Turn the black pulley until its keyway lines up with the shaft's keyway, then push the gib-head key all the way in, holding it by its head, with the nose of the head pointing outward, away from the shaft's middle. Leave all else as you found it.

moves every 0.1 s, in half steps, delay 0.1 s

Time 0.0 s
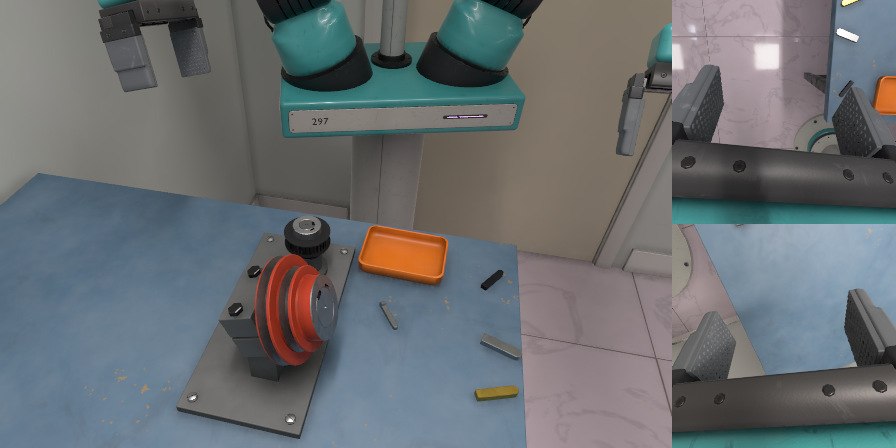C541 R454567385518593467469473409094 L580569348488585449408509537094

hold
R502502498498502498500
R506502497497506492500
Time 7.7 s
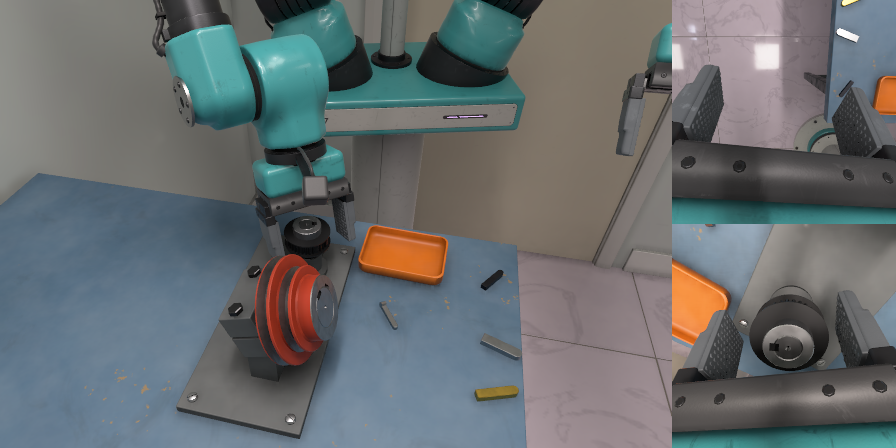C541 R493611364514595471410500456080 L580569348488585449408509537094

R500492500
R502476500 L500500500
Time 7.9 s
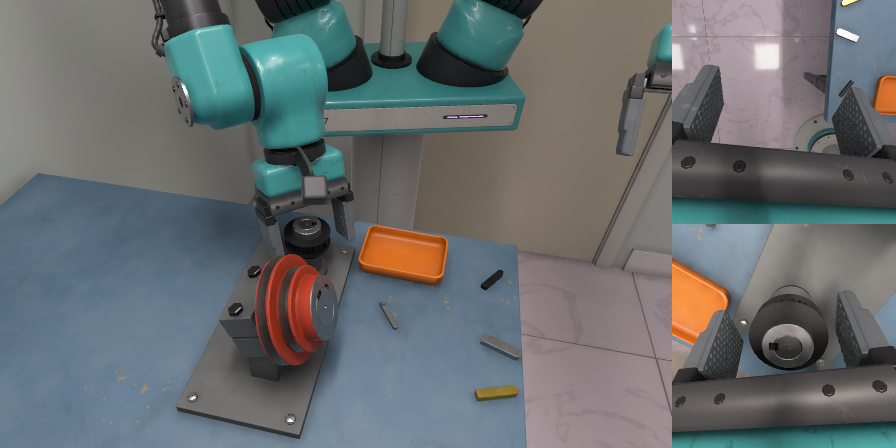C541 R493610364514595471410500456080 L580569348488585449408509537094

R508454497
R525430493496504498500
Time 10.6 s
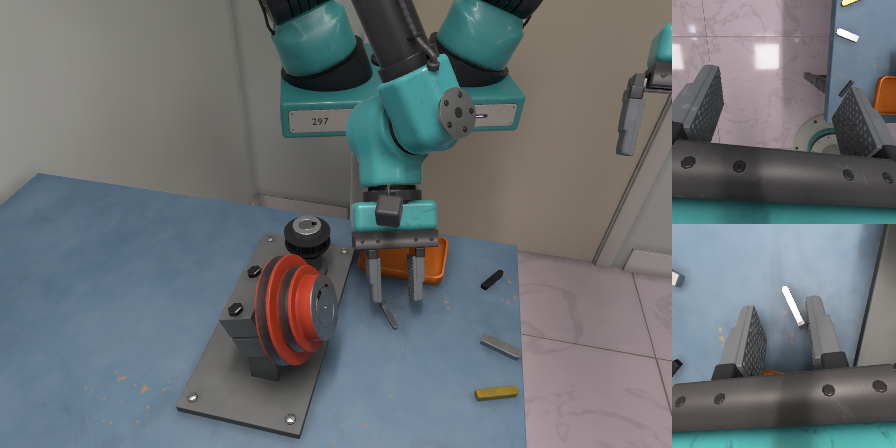C541 R518620350504577436400500494036 L580569348488585449408509537094

R498510498498500500500
R498506500
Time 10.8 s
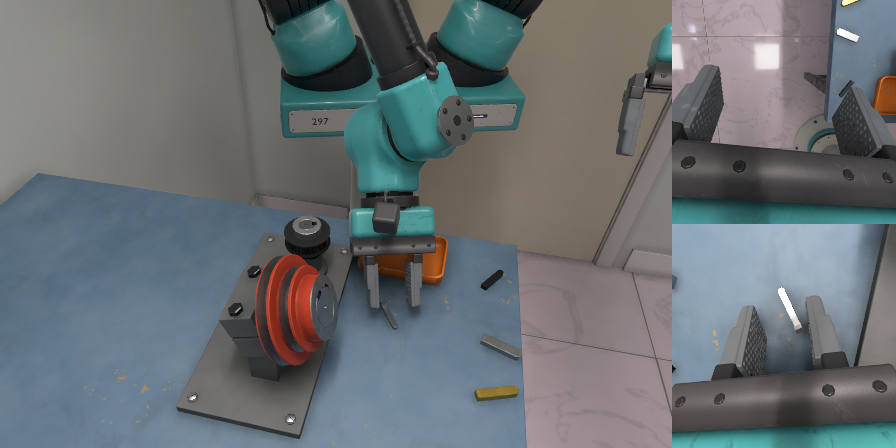C541 R517621349504577436400500494036 L580569348488585449408509537094

hold
hold
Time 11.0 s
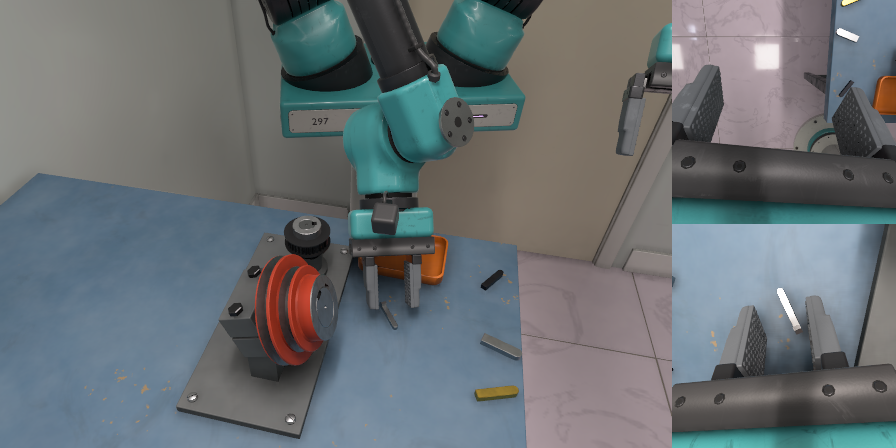C541 R517621350504576436400500494036 L580569348488585449408509537094

R500502500500500500495
hold
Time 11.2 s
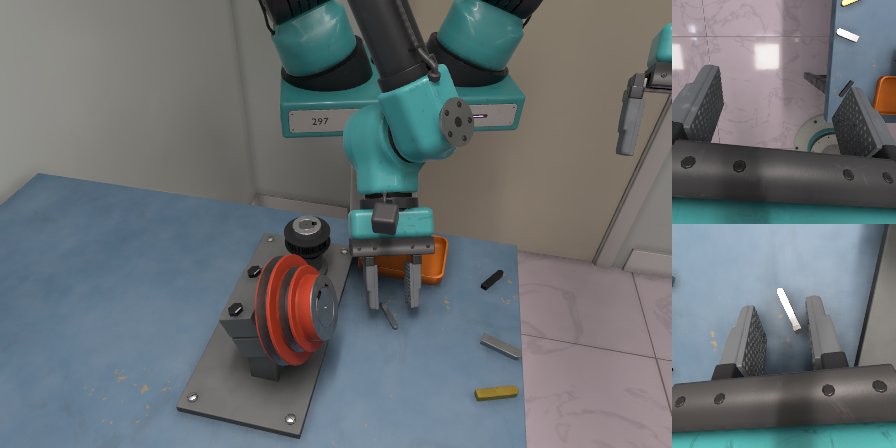C541 R517621350504576436400500494035 L580569348488585449408509537094

R502500500502500500469
hold
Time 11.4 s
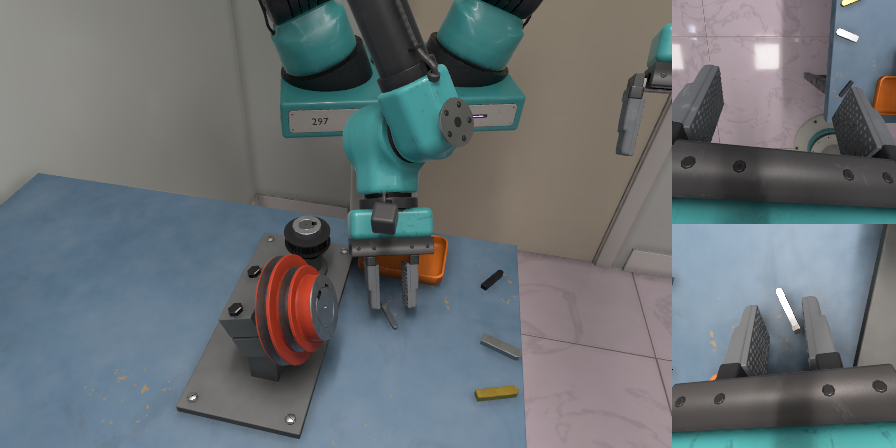C541 R517621350504576436400500494027 L580569348488585449408509537094

hold
hold
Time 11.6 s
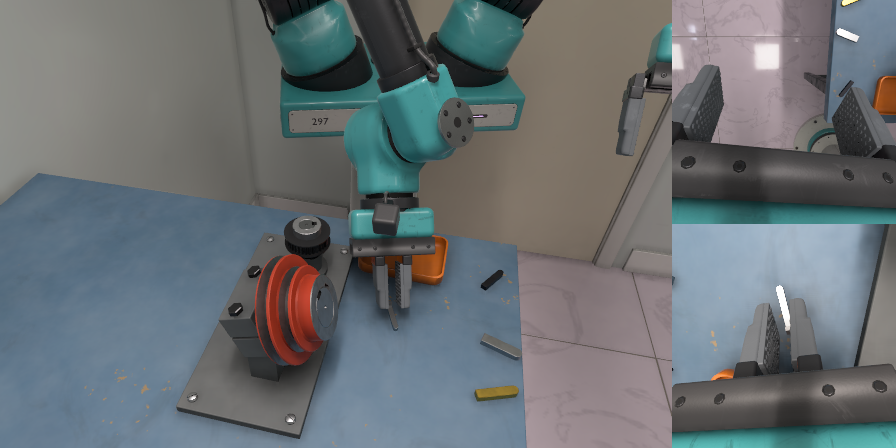C541 R517621350504577436400500494009 L580569348488585449408509537094

hold
hold
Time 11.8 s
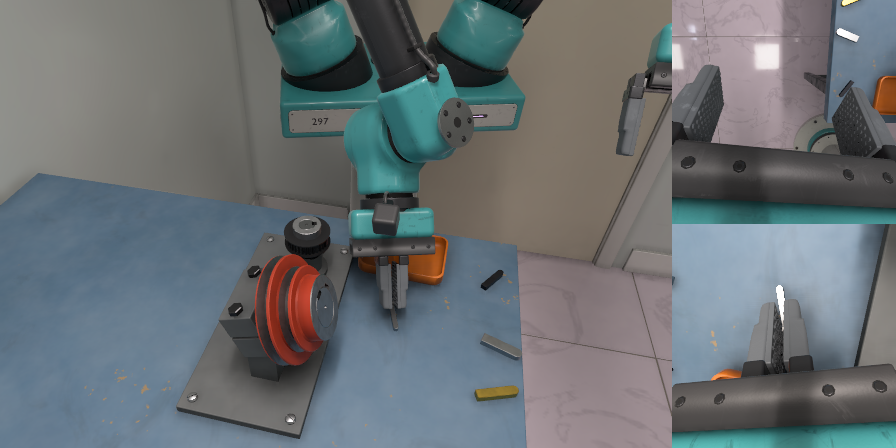C541 R517621350504577436400500494005 L580569348488585449408509537094

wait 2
R506486505498498500500
R511474511496494504500
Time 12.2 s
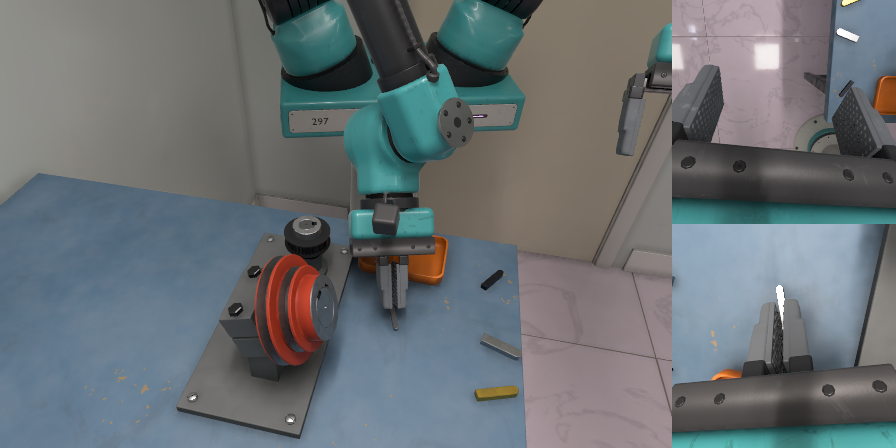C541 R517621350504577436400500494005 L580569348488585449408509537094

R509472513496488514500
R503476510495484526500
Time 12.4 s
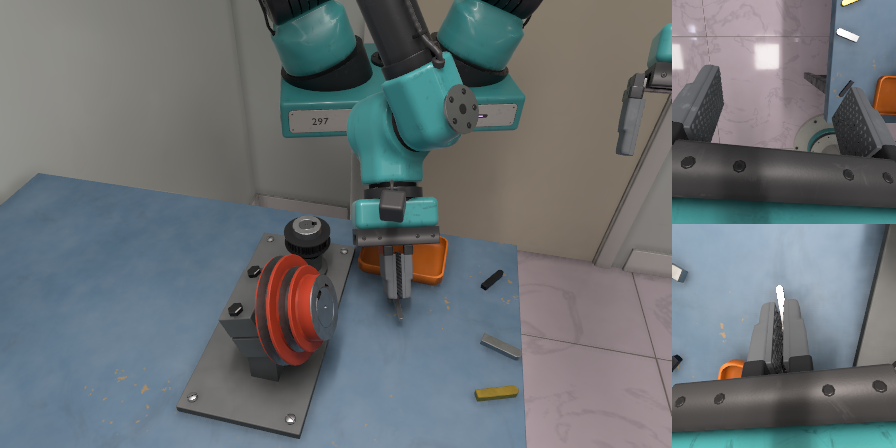C541 R519618351504576435400498491005 L580569348488585449408509537094

R499476510494484532500
R497478512496484532500
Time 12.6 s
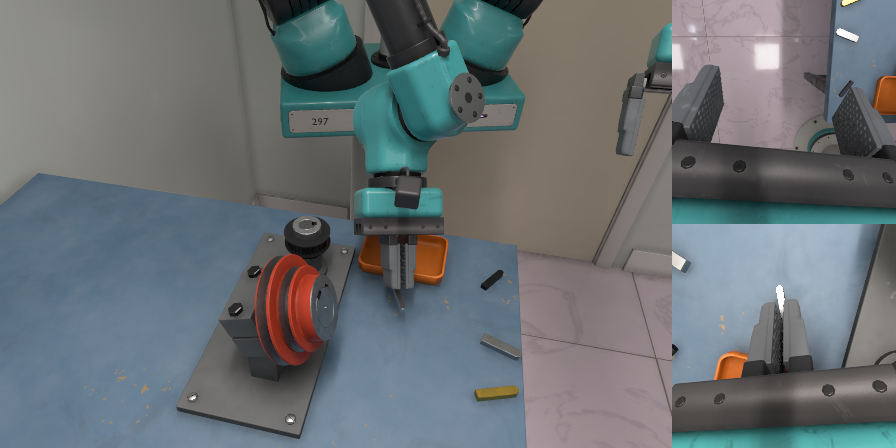C541 R519615352500575433402486484005 L580569348488585449408509537094

R495478511498482532500
R493476511500482532500
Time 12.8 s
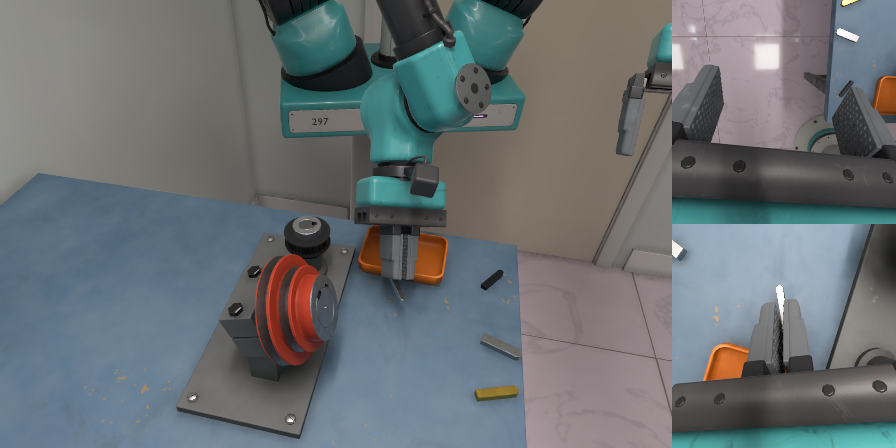C541 R518613354495574433406475479005 L580569348488585449408509537094

R490476513502484532500
R488478513502486532500
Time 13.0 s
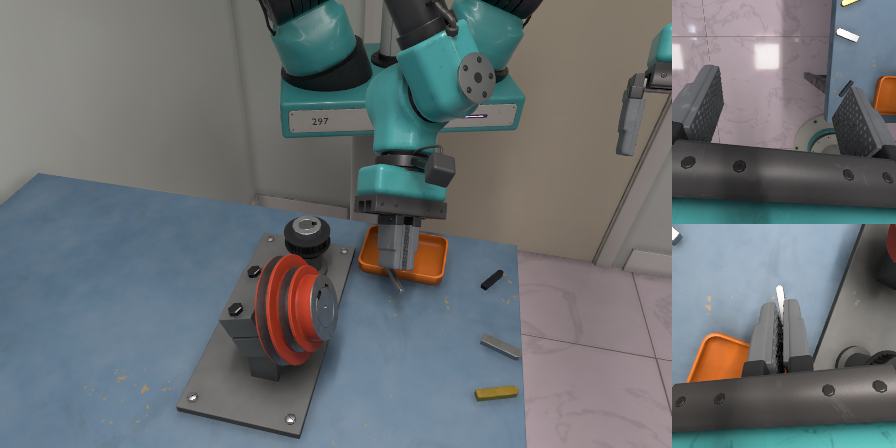C541 R517610355491573432411463472005 L580569348488585449408509537094

R486478513502486532500
R486478515504486533500
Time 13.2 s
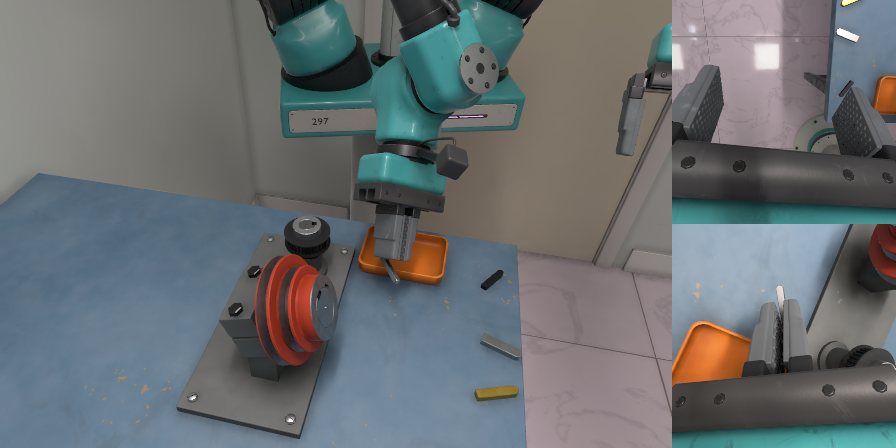C541 R516608356486572432418453467005 L580569348488585449408509537094

R484478514506486535500
R482480514508486535500
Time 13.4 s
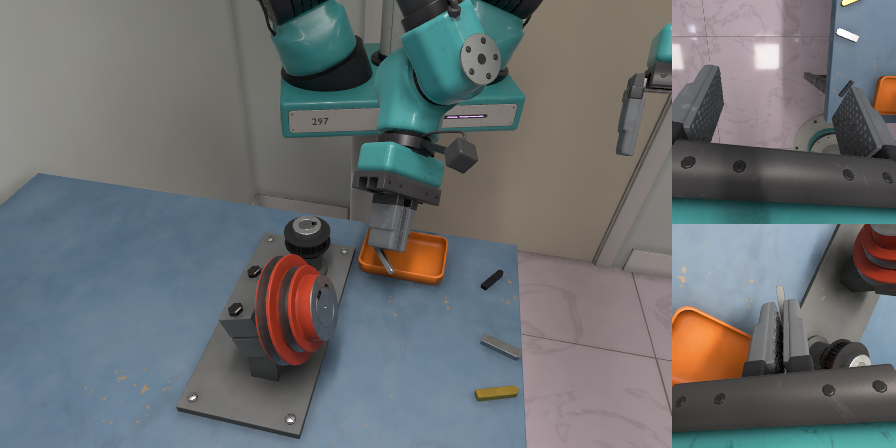C541 R515605358480571433427443462005 L580569348488585449408509537094

R482480514510488533500
R482480514511488531500
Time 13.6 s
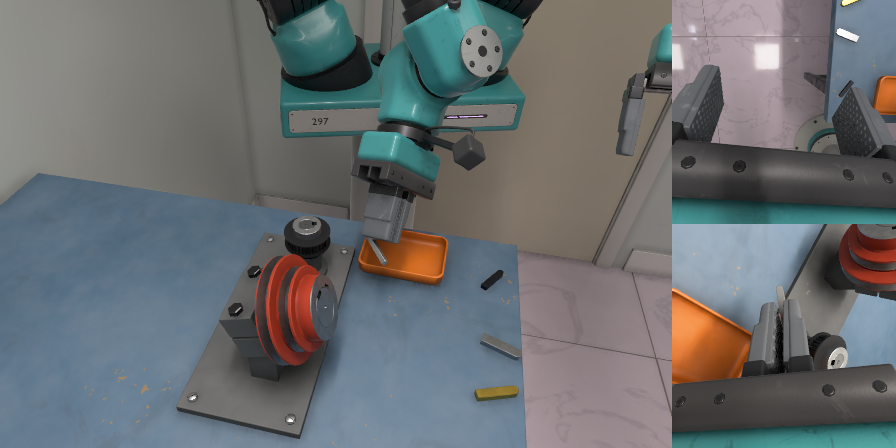C541 R513603360474570434437436456005 L580569348488585449408509537094

R481480512513488532500
R481482512513490532500
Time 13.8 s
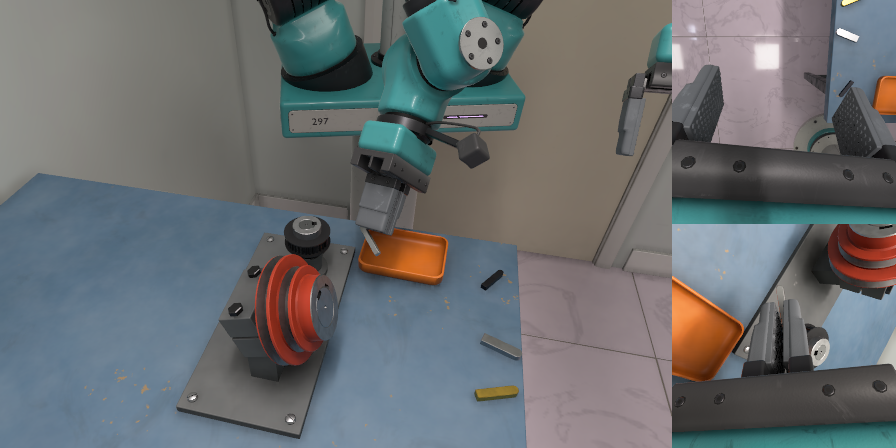C541 R511601361469570435447431451005 L580569348488585449408509537094

R481484512514490532500
R481484512516490532500
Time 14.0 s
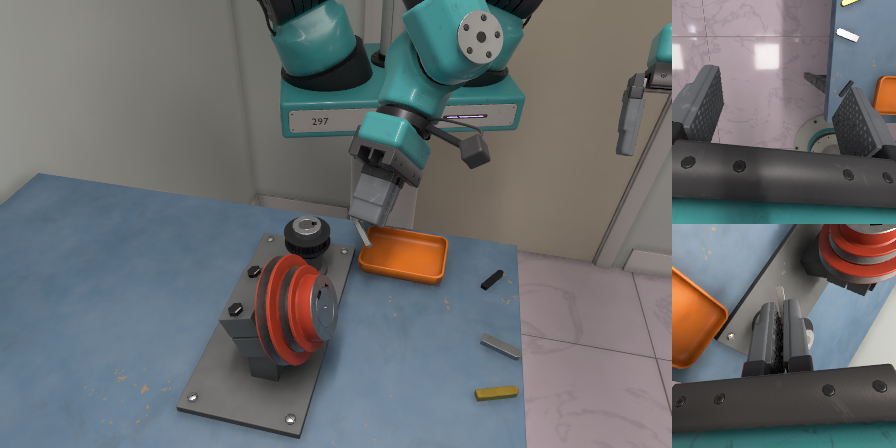C541 R508599362463569437458428446005 L580569348488585449408509537094

R481484512519490530500
R483484512521490529500
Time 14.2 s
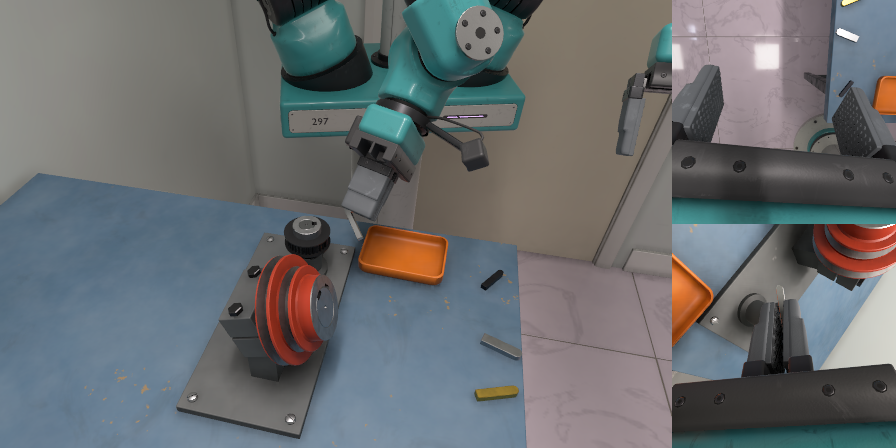C541 R506597364457568440469427439005 L580569348488585449408509537094

R481486510521490529500
R481488508521492527500
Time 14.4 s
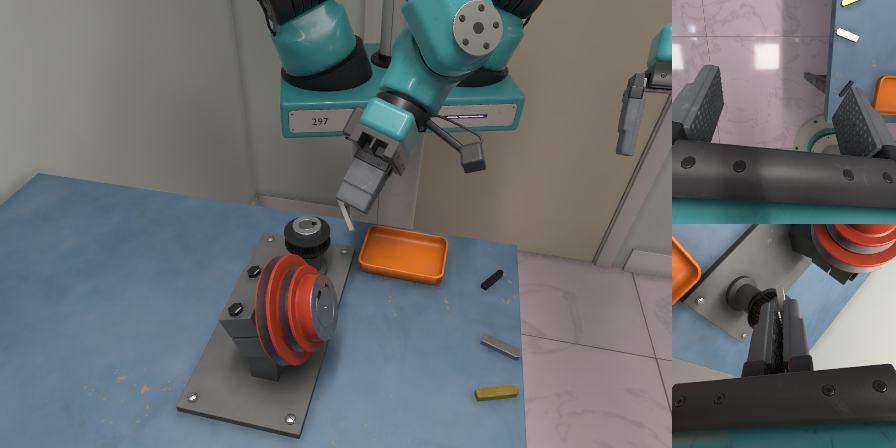C541 R504595365452568444479429432005 L580569348488585449408509537094

R483490508523492527500
R485490506525492525500
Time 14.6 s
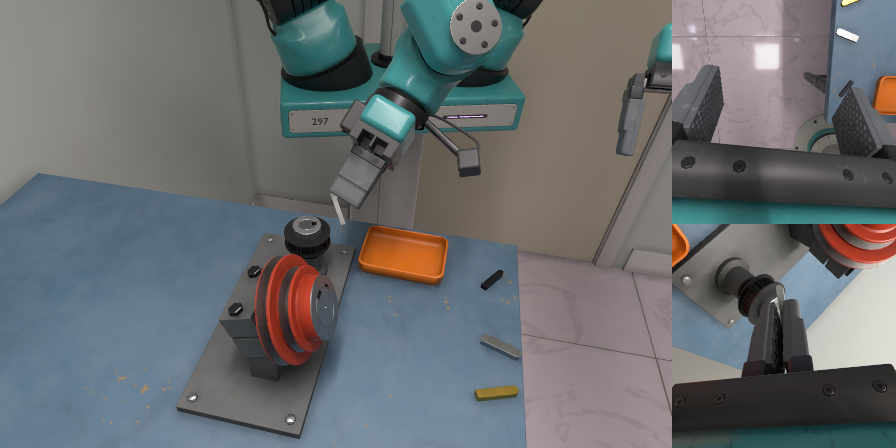C541 R502594366447567448488434426005 L580569348488585449408509537094

R485492506527492525500
R485494504528494523500
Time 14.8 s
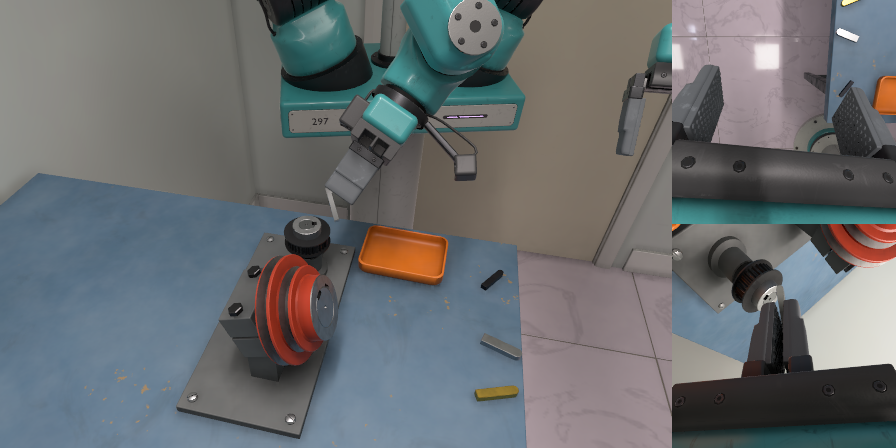C541 R501593367442567453497441420005 L580569348488585449408509537094

R488496503528494521500
R488498503530492520500
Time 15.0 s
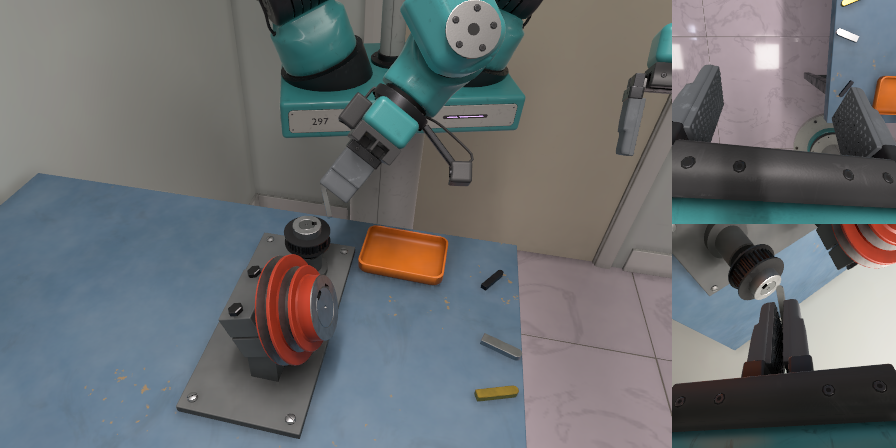C541 R499593367437566458504450414005 L580569348488585449408509537094

R490500501530492518500
R492500499530494518500
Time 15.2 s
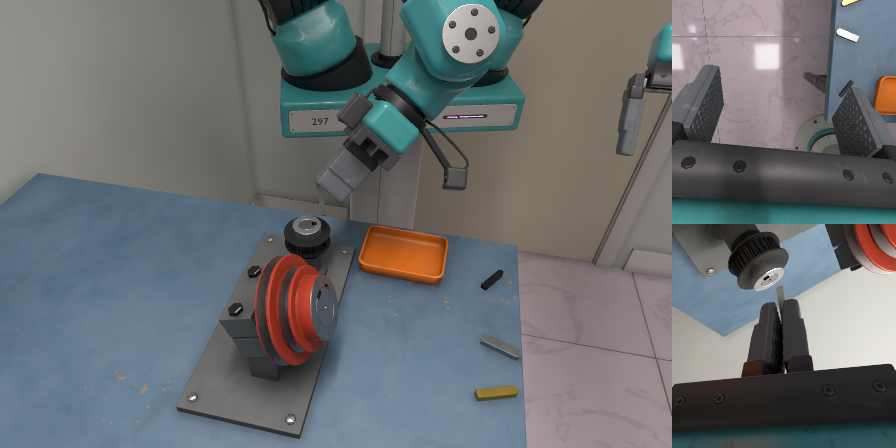C541 R498592368434566464510460409005 L580569348488585449408509537094

R494502497532494516500
R494504497533494514500
